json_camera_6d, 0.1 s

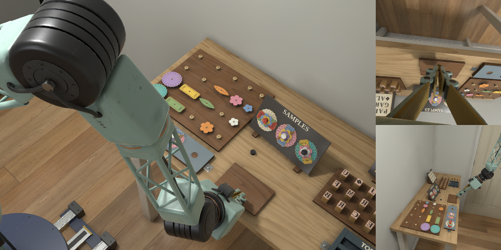R 134 199 1237, 38 2 92, -75 -57 32, 2. Base. Camera 1185, -1 -58 -81
{"arm": {"position": [0.134, 0.199, 1.237], "rotation": [-0.532, 0.821, 0.207, -0.754, -0.571, 0.324], "gripper": 0.002}, "base": [0.000, 0.000, 0.000]}

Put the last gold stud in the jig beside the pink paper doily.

{"arm": {"position": [0.114, 0.176, 1.252], "rotation": [-0.586, 0.806, 0.083, -0.776, -0.588, 0.231], "gripper": 0.000}, "base": [0.000, 0.000, 0.000]}
